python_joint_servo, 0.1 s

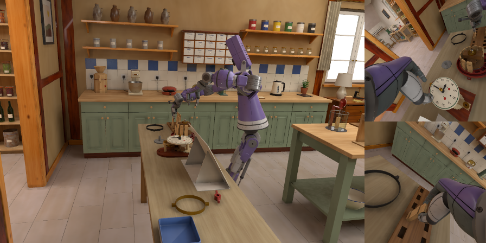R joints 81 11 -83 49 38 -90 109, 604 -158 119, 0 0 -100, 40 -92 0, 13, tips 15 26 124, 15 64 126, 7 43 74, -10 40 66. L joints 47 107 -30 115 105 -54 1, 374 400 373, 0 0 -100, -96 26 0, 21, tips 15 -22 124, 15 -72 125, 6 -43 74, -10 -40 66. Torso joints 526. Base. Camera 167 2263 779, 14 -95 -27, -99 -16 5
right.servo_j([1.408, 0.191, -1.453, 0.860, 0.658, -1.575, 1.896])
right.gripper.move(0.013)
right.move_thumb(0.015, 0.026, 0.124)
right.move_index(0.015, 0.064, 0.126)
right.move_middle(0.007, 0.043, 0.074)
right.move_ring(-0.010, 0.040, 0.066)
left.servo_j([0.815, 1.860, -0.516, 2.008, 1.831, -0.944, 0.017])
left.gripper.move(0.021)
left.move_thumb(0.015, -0.022, 0.124)
left.move_index(0.015, -0.072, 0.125)
left.move_middle(0.006, -0.043, 0.074)
left.move_ring(-0.010, -0.040, 0.066)
torso.move(0.526)
base.move(0.000, 0.000, 0.000)

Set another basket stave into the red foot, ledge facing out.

right.servo_j([1.408, 0.192, -1.453, 0.862, 0.659, -1.577, 1.896])
right.gripper.move(0.000)
right.move_thumb(0.016, 0.040, 0.121)
right.move_index(0.017, 0.052, 0.122)
right.move_middle(0.007, 0.043, 0.071)
right.move_ring(-0.010, 0.040, 0.063)
left.move_thumb(0.015, -0.021, 0.124)
left.move_middle(0.006, -0.044, 0.074)
left.move_ring(-0.010, -0.040, 0.065)
